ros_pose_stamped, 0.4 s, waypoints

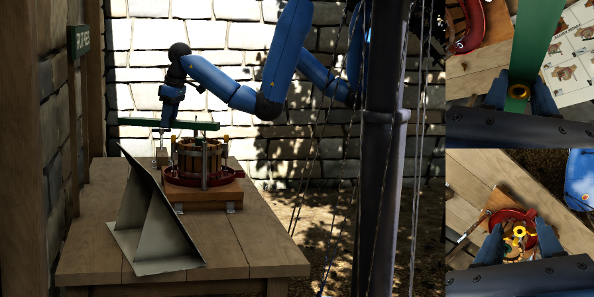R 388 -104 351, 27 9 -96, -96 -4 -28, 49. L 466 366 320, 18 4 -98, -30 95 -2, 36. Base. Camera -779 1739 642, 58 -78 -21, -80 -60 2
right_pose: {position: {x: 0.3879, y: -0.1045, z: 0.3514}, orientation: {x: -0.717, y: 0.682, z: -0.067, w: 0.129}}
right_gripper: {position: 0.0486}
left_pose: {position: {x: 0.4660, y: 0.3657, z: 0.3202}, orientation: {x: -0.151, y: 0.984, z: 0.007, w: 0.094}}
left_gripper: {position: 0.0359}
base: {forward: 0.0000, left: 0.0000, turn_left: 0.000}

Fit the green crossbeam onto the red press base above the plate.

right_pose: {position: {x: 0.3843, y: -0.1068, z: 0.3527}, orientation: {x: -0.717, y: 0.682, z: -0.067, w: 0.132}}
right_gripper: {position: 0.0390}
left_pose: {position: {x: 0.4949, y: 0.2660, z: 0.3259}, orientation: {x: 0.069, y: 0.993, z: 0.002, w: 0.093}}
left_gripper: {position: 0.0258}
base: {forward: -0.0007, left: -0.0002, turn_left: -0.001}
